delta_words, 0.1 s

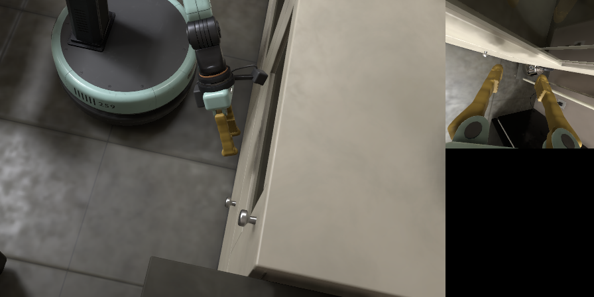R 127 985 479, 31 78 -55, -16 -53 -83, 59. Camera 1549, 10 90 42, 99 -11 0

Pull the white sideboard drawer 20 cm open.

R down 21
